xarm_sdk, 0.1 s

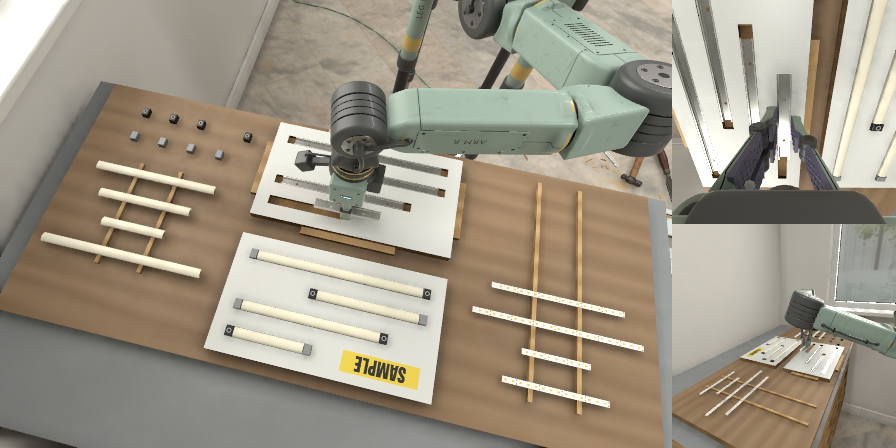R 654 -152 89, 0 1 -100, 100 8 0, 16. Base. Camera 947 -102 737, -36 -9 -93, -30 95 3
arm.set_servo_cartesian([653.6, -152.2, 88.8, -179.9, -0.3, 94.6])
arm.set_gripper_position(114)
base.move(0.0, 0.0, 0.0)

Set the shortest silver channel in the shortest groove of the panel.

arm.set_servo_cartesian([656.8, -199.9, 85.0, -180.2, 0.0, 94.6])
arm.set_gripper_position(74)
base.move(-0.1, -0.1, 0.0)
